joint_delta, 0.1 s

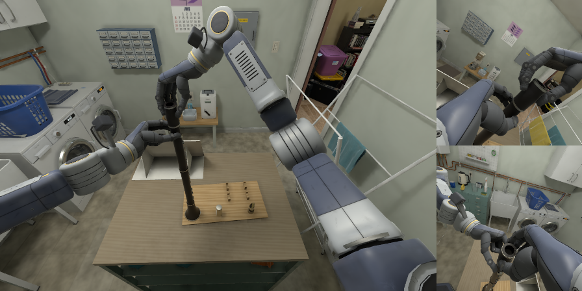R joints -4 92 -35 42 83 -97 -15, 540 84 588, -31 18 -93, 38 92 5, 24, tips 20 26 124, 22 66 126, 3 65 125, -13 59 121, -27 61 109. L joints 64 86 -95 116 20 -23 148, 538 89 521, 34 -90 -26, -94 -35 -1, 22, tips 15 -26 124, 24 -63 126, 6 -64 125, -10 -43 56, -22 -42 51. Torso joints 808. Base. Head -5 42. Camera 114 -7 836, 74 -6 -67, -9 -100 0

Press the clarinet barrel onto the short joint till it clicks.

R497497497492494498495485t498527490i497481494m501492498r500500500l500500500 L497503500495503504500485t501480494i498510497m500509497r500500500l500500500 T499 B500500500
